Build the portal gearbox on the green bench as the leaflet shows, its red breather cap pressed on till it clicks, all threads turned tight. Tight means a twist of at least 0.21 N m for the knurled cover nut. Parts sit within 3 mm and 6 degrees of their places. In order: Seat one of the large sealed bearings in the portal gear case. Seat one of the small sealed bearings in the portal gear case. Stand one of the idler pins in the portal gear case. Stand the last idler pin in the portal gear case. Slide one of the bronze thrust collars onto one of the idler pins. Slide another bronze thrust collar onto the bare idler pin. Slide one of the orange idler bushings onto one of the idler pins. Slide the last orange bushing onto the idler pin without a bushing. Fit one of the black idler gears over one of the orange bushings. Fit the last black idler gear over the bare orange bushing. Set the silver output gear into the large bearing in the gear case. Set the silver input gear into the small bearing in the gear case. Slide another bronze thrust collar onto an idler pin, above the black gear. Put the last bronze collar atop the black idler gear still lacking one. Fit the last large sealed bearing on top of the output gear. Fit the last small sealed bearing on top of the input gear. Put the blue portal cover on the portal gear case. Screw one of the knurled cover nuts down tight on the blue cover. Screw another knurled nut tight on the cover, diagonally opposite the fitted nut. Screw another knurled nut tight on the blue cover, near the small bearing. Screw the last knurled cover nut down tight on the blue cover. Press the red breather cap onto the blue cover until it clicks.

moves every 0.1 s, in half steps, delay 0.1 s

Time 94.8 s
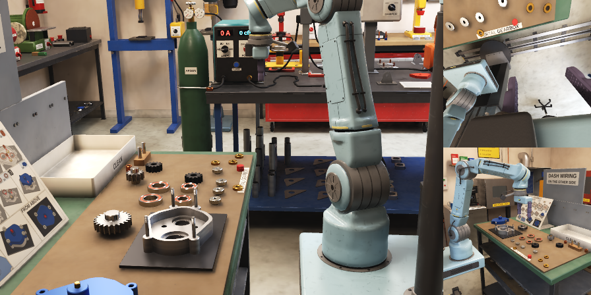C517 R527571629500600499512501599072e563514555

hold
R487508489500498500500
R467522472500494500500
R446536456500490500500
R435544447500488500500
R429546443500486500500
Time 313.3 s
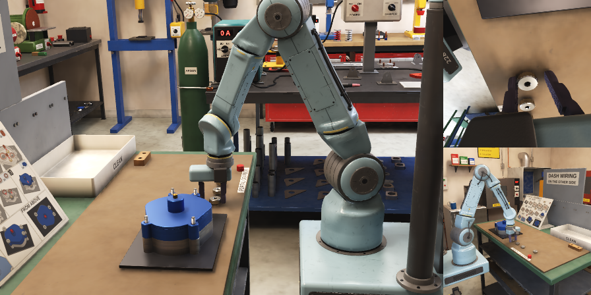C517 R497638570500600500400500499035e533518544

hold
hold
hold
R498474496
R492448492500498500500
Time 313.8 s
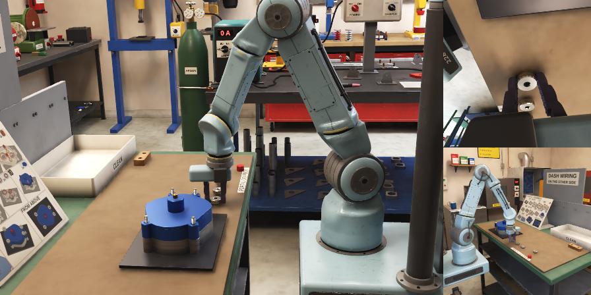C517 R497638570500600500400500499029e535517544

R483440487500486502500
R473446479500470500500
R465452472502446500500
R460456466502426500500
R456458464500418500500
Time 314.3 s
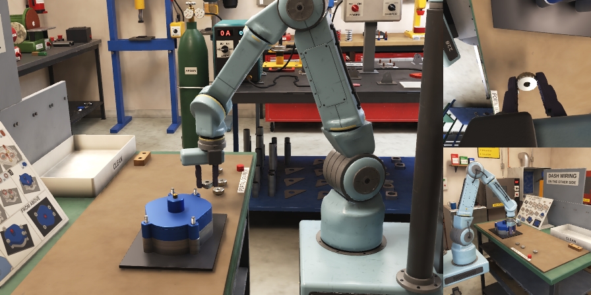C517 R490623564499600501405499468029e545514543

R458460466500420500500e500500494
R471472475500442500500
R483486487500468500500
R488490493500478500500
R490490490500480498500
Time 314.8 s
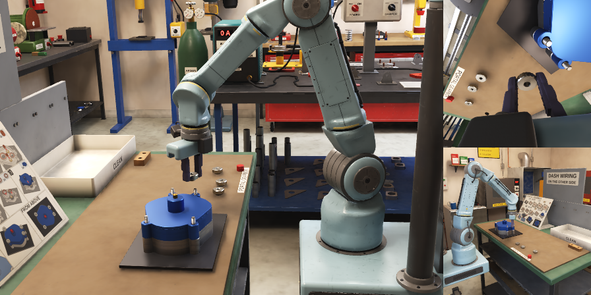C517 R482616558499600500435500424029e545514543

R490490490500482500500
R490490492500482500500e501500520
R492490492500480500500e504498534
R490490494498480500500e504500536
R490490490500480500500e500502534
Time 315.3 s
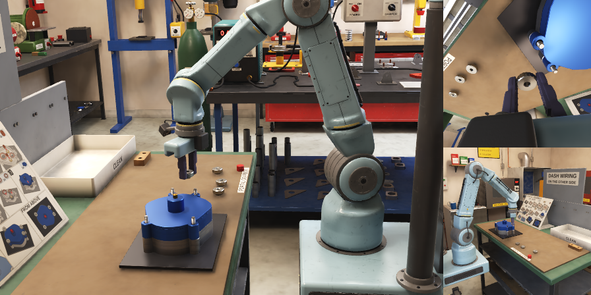C517 R479613555500600500451500413029e545514548

R490490490500480500500e500502536
R490490490500480500500e498502536
R490490492500480500500e498504538
R490490490500482500500e496504540
R490490490500482500500e496506540
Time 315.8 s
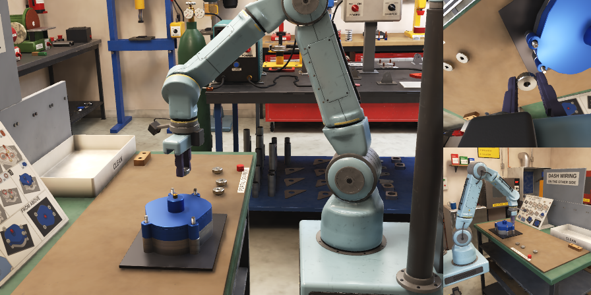C517 R477610553500600500468500405029e545514558

R490490490500480500500e494508540
R490490490498480500500e494510542
R490490490498480500500e490512547
R485490487500474500500e481522561
R479486481500466498500e470534582
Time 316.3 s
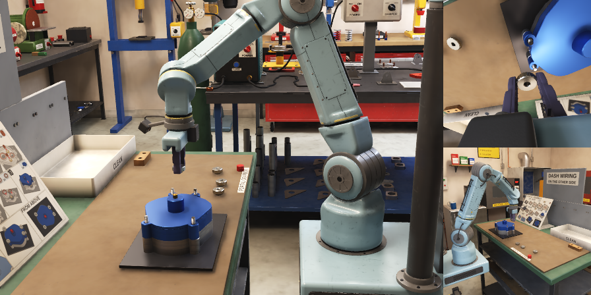C517 R474607550500600499487499401029e542518571

R475484481500462498500e457552598
R481494485500470500500e454558592
R490518490500486502500e463546562
R496532494
R498528498
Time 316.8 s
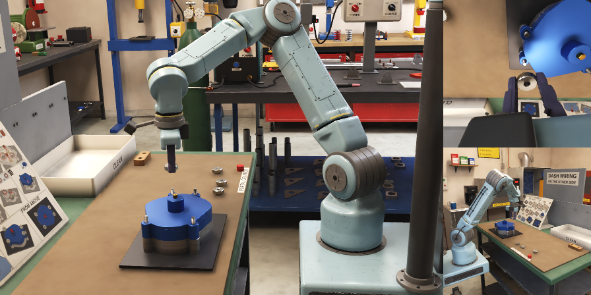C517 R469608547500600500511500401029e532530590

R500516500
R500506500
hold
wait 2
R500502500
R500504500
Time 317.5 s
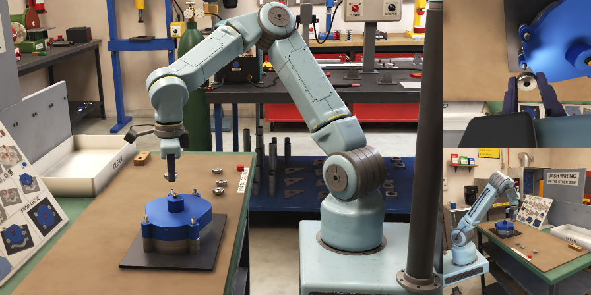C517 R469611546500600500511500401029e531530590

R500508502
R500510502
R500510500
R502510500
R502512500
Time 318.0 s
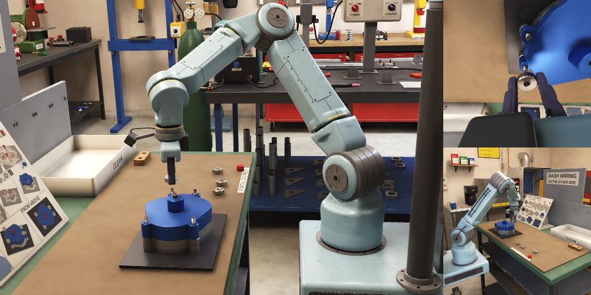C517 R469613547500600500511500401029e530531591

R500512500
R498510500
R500510500
R500510500
R500510500
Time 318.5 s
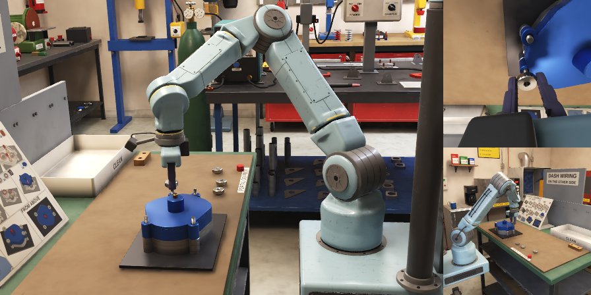C517 R469616547500600499511500401029e529532591

R500512500
R500512500
R498508500
hold
hold
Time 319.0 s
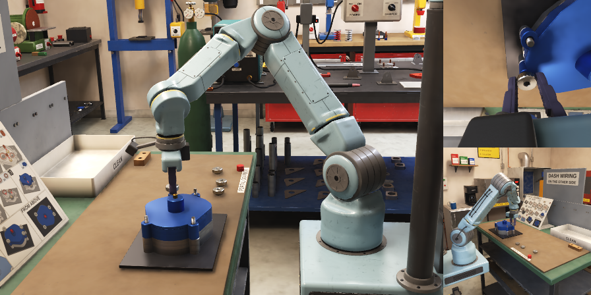C517 R469618546500600499512499401029e528533592

R504504500502542500500
R510502500502586498500
R514500495500602498500e520464449
R514500493500606500500e521462443
R512500491502608500500
